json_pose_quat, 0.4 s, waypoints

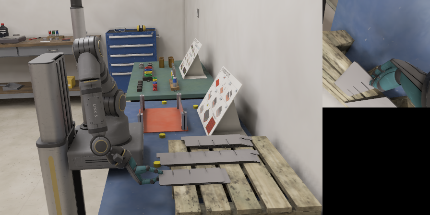R 236 -277 884, 100 -2 0, 0 1 -100, 0, tips 13 34 104, 20 45 105, 5 45 105. Base. Camera 220 -1253 1444, 3 95 -32, 100 -4 -3
{"arm": {"position": [0.236, -0.277, 0.884], "rotation": [0.496, -0.494, 0.506, -0.503], "gripper": 0.000, "thumb": [0.013, 0.034, 0.104], "index": [0.020, 0.045, 0.105], "middle": [0.005, 0.045, 0.105]}, "base": [0.000, 0.000, 0.000]}

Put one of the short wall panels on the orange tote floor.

{"arm": {"position": [0.235, -0.266, 0.886], "rotation": [0.520, -0.509, 0.490, -0.480], "thumb": [0.015, 0.049, 0.098], "index": [0.019, 0.038, 0.103], "middle": [0.004, 0.037, 0.101]}}
